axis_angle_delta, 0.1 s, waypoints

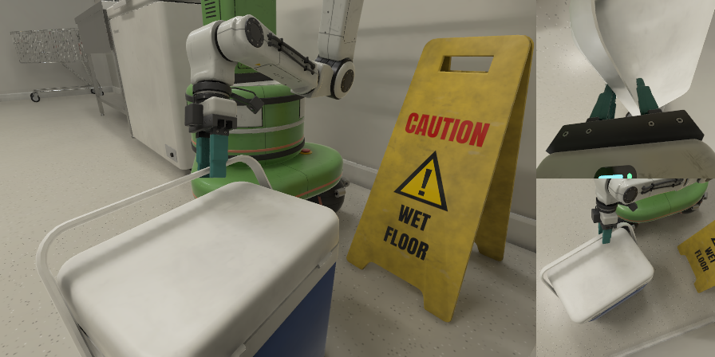R 331 -352 393, 30 -27 -91, 95 5 30, 38. Camera 789 -575 591, -73 56 -40, 62 79 -2

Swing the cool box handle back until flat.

position: 4.3 2.4 1.5; rotation: -0.17 0.96 0.23 13.8; gripper: 3.8
